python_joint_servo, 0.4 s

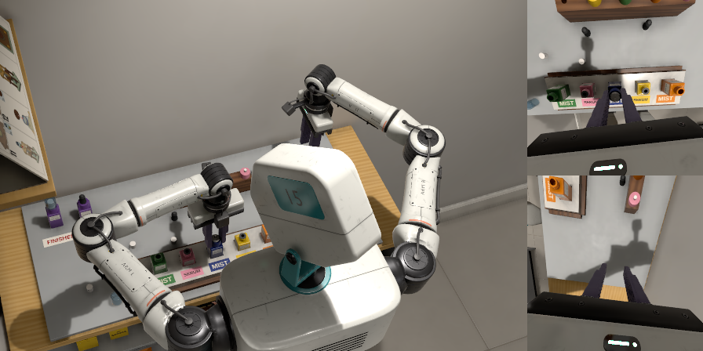R joints 97 35 -94 70 -85 92 -55, 569 -250 159, 0 0 -100, 100 0 0, 40. L joints 86 27 -88 108 -93 91 87, 400 70 100, 0 0 -100, 9 -100 0, 27. Torso joints 348. Base. Camera -544 404 1728, 54 -26 -80, -35 -94 7
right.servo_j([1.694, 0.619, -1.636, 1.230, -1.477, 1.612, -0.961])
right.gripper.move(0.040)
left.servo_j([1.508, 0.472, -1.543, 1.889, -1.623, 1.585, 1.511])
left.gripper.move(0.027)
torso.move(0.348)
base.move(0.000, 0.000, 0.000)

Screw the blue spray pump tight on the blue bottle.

right.servo_j([1.695, 0.617, -1.635, 1.226, -1.476, 1.615, -0.963])
left.servo_j([1.532, 0.470, -1.578, 1.886, -1.608, 1.558, 0.684])
left.gripper.move(0.017)
torso.move(0.347)
